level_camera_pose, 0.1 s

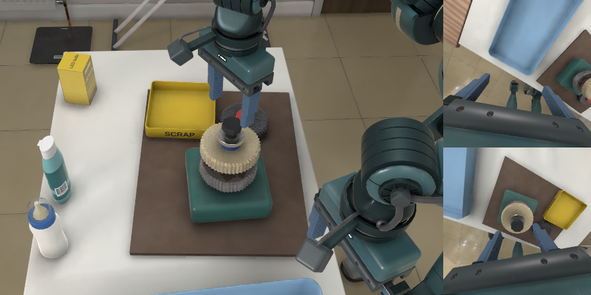R 40 561 558, 0 100 0, -64 0 77, 64. L 169 551 278, 0 100 0, -42 0 91, 110. Base. Camera 804, 3 76 64, 100 -5 0
R510640390500600500436500577064 L542638319500600500458500591110 B500500500

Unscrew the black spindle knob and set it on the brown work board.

R510640390500600501479499598064
